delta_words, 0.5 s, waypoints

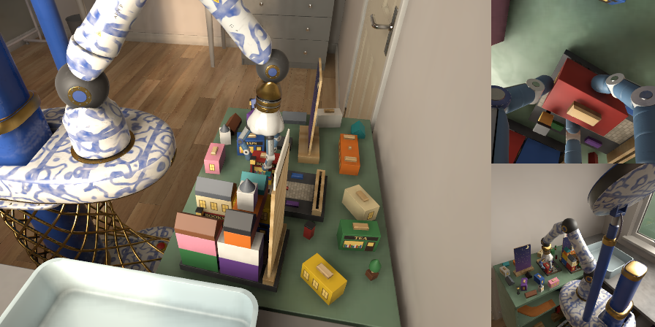R 33 581 707, -9 99 -7, 97 7 -24, 48, tips 0 -32 147, 27 15 147, -28 16 147. Base. Camera 649, -1 65 76, 100 1 0

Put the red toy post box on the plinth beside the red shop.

R right 0 open 16t500492500i507505500m493504500
